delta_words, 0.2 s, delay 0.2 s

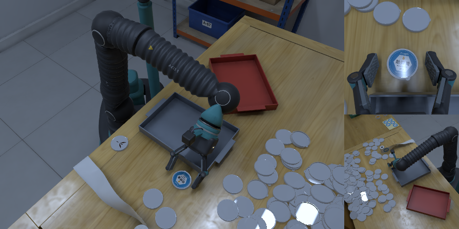R 7 644 289, -46 67 -59, -79 0 62, 72. Camera 673, -3 79 61, 100 3 0

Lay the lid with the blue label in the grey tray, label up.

R left 1 down 10 tipaway 0
